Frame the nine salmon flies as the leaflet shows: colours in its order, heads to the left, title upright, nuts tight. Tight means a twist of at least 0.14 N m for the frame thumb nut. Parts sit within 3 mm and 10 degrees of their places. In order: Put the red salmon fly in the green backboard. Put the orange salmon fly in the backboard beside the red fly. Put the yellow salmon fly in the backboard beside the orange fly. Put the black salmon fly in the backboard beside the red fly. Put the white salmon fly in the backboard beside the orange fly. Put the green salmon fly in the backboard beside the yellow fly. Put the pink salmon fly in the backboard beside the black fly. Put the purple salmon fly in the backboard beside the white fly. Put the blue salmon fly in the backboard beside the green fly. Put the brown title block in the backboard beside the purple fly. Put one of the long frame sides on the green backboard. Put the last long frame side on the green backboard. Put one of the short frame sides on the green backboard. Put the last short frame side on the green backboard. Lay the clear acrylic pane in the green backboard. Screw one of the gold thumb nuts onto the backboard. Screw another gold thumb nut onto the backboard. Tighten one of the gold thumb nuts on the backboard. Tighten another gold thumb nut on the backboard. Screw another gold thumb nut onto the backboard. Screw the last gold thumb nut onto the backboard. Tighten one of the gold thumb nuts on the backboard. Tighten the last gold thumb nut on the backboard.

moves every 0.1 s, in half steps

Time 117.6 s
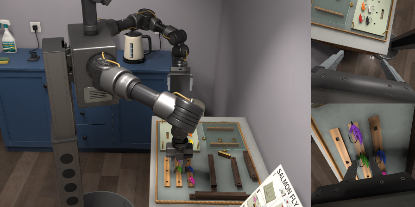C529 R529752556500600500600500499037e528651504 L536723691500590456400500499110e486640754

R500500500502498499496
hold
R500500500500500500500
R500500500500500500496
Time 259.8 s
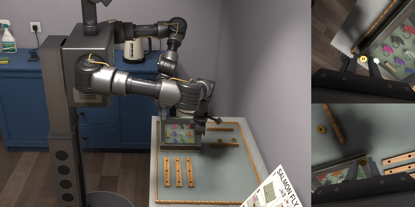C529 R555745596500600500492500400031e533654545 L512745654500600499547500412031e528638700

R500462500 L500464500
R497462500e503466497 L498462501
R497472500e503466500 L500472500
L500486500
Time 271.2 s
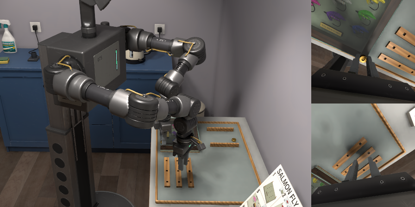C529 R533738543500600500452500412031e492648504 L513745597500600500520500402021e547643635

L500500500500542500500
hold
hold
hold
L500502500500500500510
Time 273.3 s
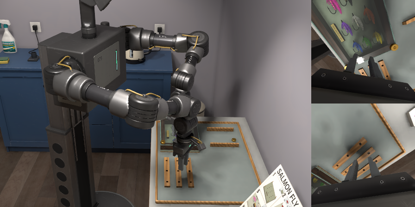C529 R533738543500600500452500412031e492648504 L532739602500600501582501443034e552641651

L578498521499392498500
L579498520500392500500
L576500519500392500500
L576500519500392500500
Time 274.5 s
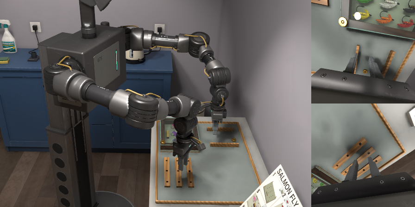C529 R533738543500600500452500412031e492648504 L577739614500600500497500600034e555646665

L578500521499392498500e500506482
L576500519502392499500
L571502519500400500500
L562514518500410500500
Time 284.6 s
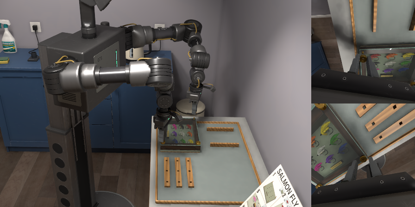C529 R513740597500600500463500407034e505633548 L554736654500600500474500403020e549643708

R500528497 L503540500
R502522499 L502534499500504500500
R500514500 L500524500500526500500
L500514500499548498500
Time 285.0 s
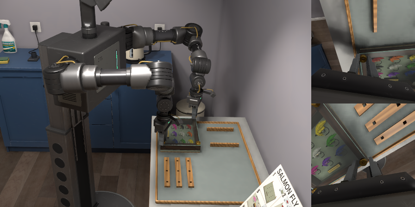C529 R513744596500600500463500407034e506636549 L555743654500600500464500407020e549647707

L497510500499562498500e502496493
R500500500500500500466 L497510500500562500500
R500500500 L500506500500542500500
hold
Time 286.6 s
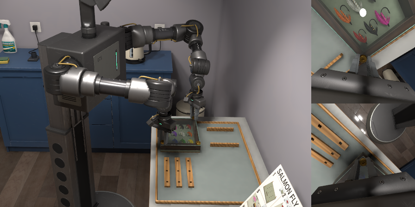C529 R512745596500600500416500554021e505651542 L554745654500600500438500579020e550643705

R501500502500626500500e500496500 L500502500500626497500
R501500502500626500500e500496500 L500502500500626500500
R501500502500626500500e500498500 L500502500500626500500e497510505
R501500502502626499500e501496502 L502502499500626500500
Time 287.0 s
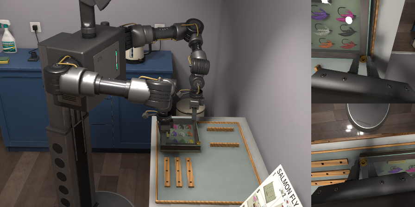C529 R512745596499600500496500600021e505651542 L554745654500600500529500596020e550641704

R500500500500626500500 L502502499500624500500
R502500499500626500500e500498500 L502502499500624500500
R502500499500626500500 L502502499500626500500e500506503
R502500499500626500500e501492504 L502502499500626500500
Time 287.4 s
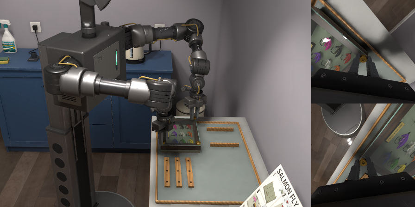C529 R513745596500600500573500568021e505651542 L554745654500600500591500542020e550641704

R500500500500626500500e500500500 L502502499499624498500
R500500500500626500500e501492504 L502502499499624498500
R500500500500626500500e500500500 L500502497500624500500e501506502
R500500500500624500500 L500502497500626500500
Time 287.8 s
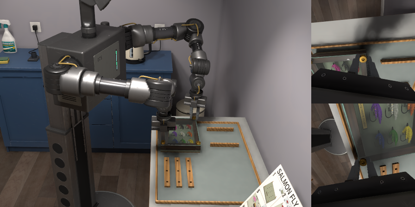C529 R513745596500600500600500490021e505651542 L554745654500600500592500460020e550641704

R500500500500626500500e500500500 L500502497500626500500
R500500500500626500500e500500500 L499502498500618500500
R500500500500626500500e500498500 L499502498500578500500
R499500498500618500500e500500500 L499502498500536500500
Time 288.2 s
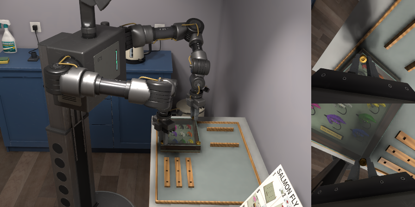C529 R513745596500600500559500419021e505652542 L554745654500600500548500412020e550640703

R497500500500580500500
hold
hold
R498500501500500500500
hold
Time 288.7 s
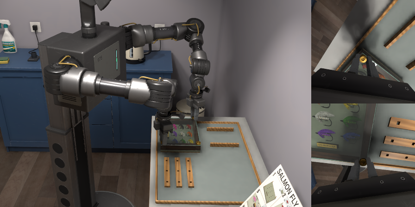C529 R513745596500600500537500407021e505651542 L554745654500600500546501411020e550640703

R498500501500500500510 L499502498500498500510
R498500501500498500508 L499502498500498500508
hold
hold
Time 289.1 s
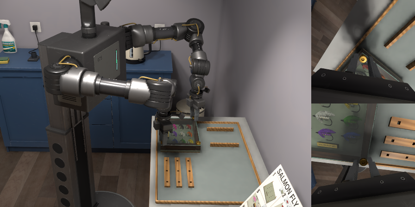C529 R513745596500600500537500407029e505652542 L554745654500600500547501412028e550640703

R499500498500474500500 L500498500500472500500
R499500498500426500500e502478506 L500498500500426500500
R500498500500386500500 L500500500500386500500
R500498500500368500500 L500500500500370500500
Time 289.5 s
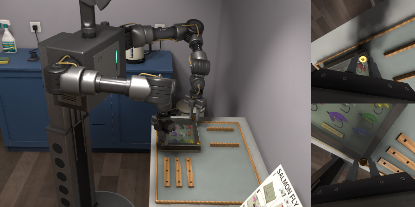C529 R513745596500600500579500438029e505648543 L554745654500600500585501447028e550641704

R500498500500366500500e503466513 L500500500500366500500
R500500497500368500500 L500498500500366500500
R500498500500368500500 L500498500500368500500
R500498500500368500500e501488504 L500498500500368500500e496510511
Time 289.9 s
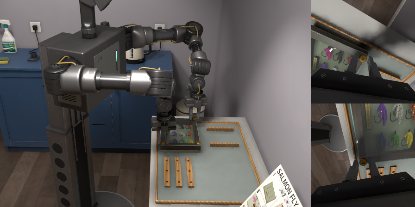C529 R513745596500600500597500523029e506642545 L554745654499600500594501534028e549645706

R500500500500366500500e502500499 L498500501500366500500
R500500500500368500500e500504497 L500500500500368500500
R500500500500366500500e502500499 L499500498500366500500
R500498500500368500500e500500500 L499500498500368500500
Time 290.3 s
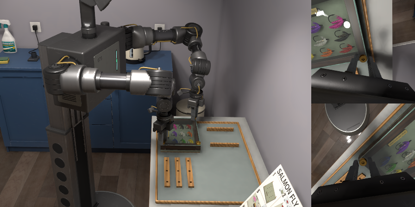C529 R513745596500600500552500585029e506642546 L554745654500600500543500590028e549647707

R500498500500368500500e500498500 L499498498500368500500
R500500500500368500500e502500499 L500500500500368500500
R499500498500368500500e502498499 L500500500500368500500
R500500500500366500500e500498503 L500500500500366500500
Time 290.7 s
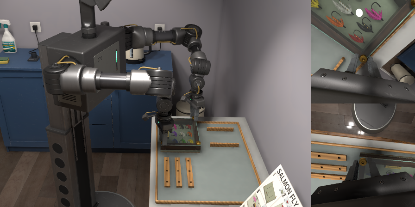C529 R513744596500600500466500594029e506642546 L554745654501600500456501590028e548649708

R500500500500366500500e502498499 L500498500500366500500
R498500501500368500500e502500499 L498500501500366503500
R500498500500368500500e502500496 L500498500498368501500
R500498500500368500500e502496499 L500498500500368500500
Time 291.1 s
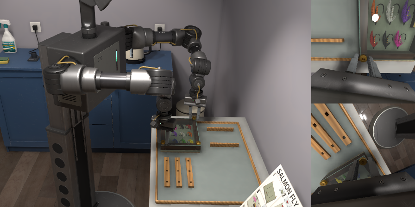C529 R513744596500600500402500522029e506642546 L554744654501600500401501511028e548651709

R499500498500366500500e500500497 L499500498500366500500e502496496
R499500498500366500500e500498497 L499500498501366502500e503490495
R500500500500394500471 L500500500498396501471
R500500500500440500500 L500498500500440500500
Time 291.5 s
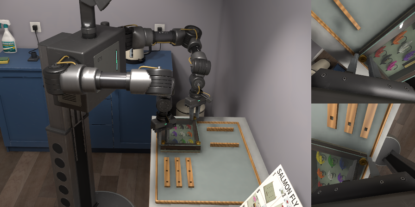C529 R513744596500600500414500450029e506641546 L554744654500600500419500441028e548651708

hold
hold
hold
hold
R500500500500528500500 L500500500500528500500
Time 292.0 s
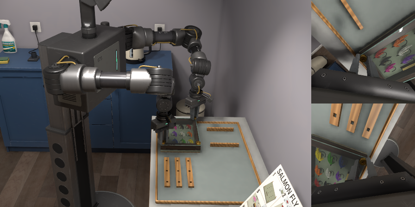C529 R513744596500600500417500444020e506641546 L554744654500600500424500435020e548651708

R500500500500574500500 L500500500500576500500e502490499
R500500500501614502500 L500500500500614500500
R500500500501630502500 L500500500500630500500
R500500500500632500500 L500500500500632500500e504488492
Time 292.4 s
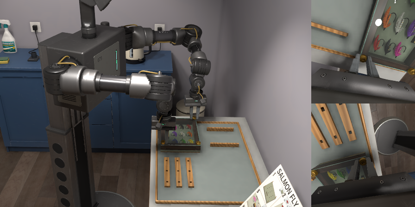C529 R513744596500600500400500503020e506645544 L554744654500600500400500492020e548649708

R500500500500634500500 L500500500500634500500
R500500500500634500500 L500500500502634499500
R498500501500634500500e498510494 L500500500500632497500
R498500501500632500500e499504498 L500500500499632498500
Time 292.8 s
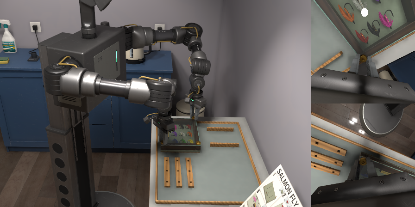C529 R513744596500600500440500580020e505651542 L554745654500600500432500573020e549647707

R498500501500632500500e500492500 L500500500499634498500
R498500501500632500500e500500500 L500500500499632498500
R498500501500634500500e500500500 L500500500499634498500
R498500501501634502500e500502500 L502500499499634498500
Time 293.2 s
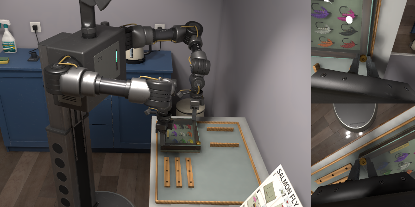C529 R513744596500600500526500597020e505651542 L554745654500600500515500599020e549645706

R498500501501632502500 L502500499499632498500
R498500501500632500500e500496500 L502500499499634498500
R498500501500632500500e500498500 L500500497500632500500e503484495
R498500501500634500500e501490504 L500500497500634500500
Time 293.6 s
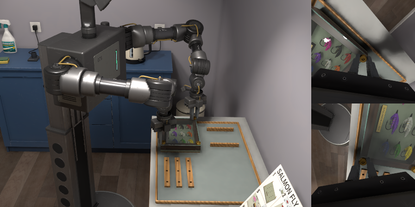C529 R513744596500600499595500530020e505651542 L554745654500600500592500540020e550643705

R498500501502634499500e500504500 L500500497500634500500
R498500501502632499500e500496500 L500500497500634500500e498502501
R498500501502632499500e499506496 L499500498500632500500
R498500501500632500500e500498500 L499500498498632501500
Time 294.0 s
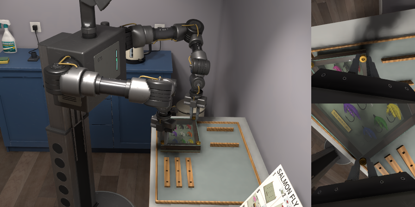C529 R513744596500600500583500444020e505651542 L554745654500600501589500454020e550641704

R498500501500634500500e500498500 L499500498498634501500
R498500501500608500500 L499500498498608501500
R500500500500558500500 L499500498500558500500
hold
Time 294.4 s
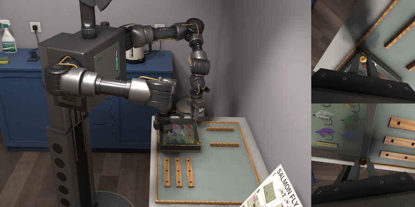C529 R513744596500600499538500408020e505651542 L554745654500600500548500412020e550640703

hold
R500500500502500499500
hold
hold
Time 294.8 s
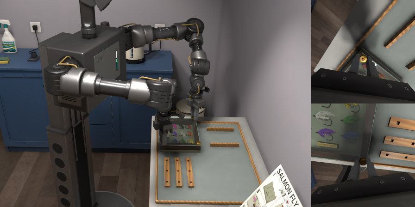C529 R513744596500600500537500407020e505651541 L554745654500600500547500412020e550640703

hold
hold
R500500500500500500510 L499500498500500500510
R500500500500500500509 L499500498500500500509
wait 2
